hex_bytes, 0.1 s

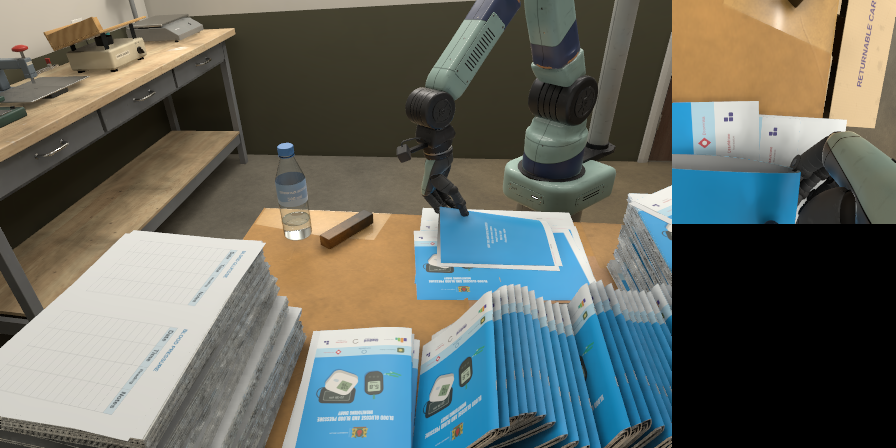R 216 555 900, 57 70 -43, -43 70 57, 14, tips 15 30 124, 21 59 126, 4 60 126, -12 59 122, -28 65 110. Camera 592, -4 53 85, 100 8 0

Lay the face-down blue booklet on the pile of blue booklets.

800800800800800800F5780081A8018007EC8018007EA8008007EA8008007ED800
